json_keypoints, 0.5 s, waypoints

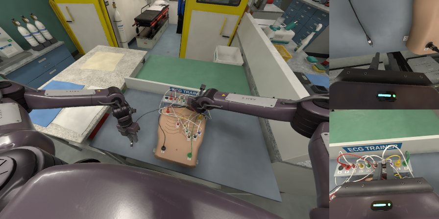R 657 -56 169, 78 0 -63, 1 -100 1, 12. L 311 253 107, -27 -21 -94, -5 -97 23, 26. Base. Camera 126 19 718, 58 15 -80, 26 -97 0
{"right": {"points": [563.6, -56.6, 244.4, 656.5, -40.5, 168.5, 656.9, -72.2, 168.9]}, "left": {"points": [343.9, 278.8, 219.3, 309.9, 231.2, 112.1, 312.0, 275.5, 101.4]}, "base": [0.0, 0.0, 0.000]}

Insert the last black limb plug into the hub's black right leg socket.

{"right": {"points": [575.0, -53.0, 188.8, 673.1, -43.2, 119.6, 673.1, -63.2, 119.7]}, "left": {"points": [372.0, 303.0, 168.2, 318.9, 260.5, 66.7, 309.5, 305.0, 63.3]}, "base": [0.2, -0.3, 0.000]}
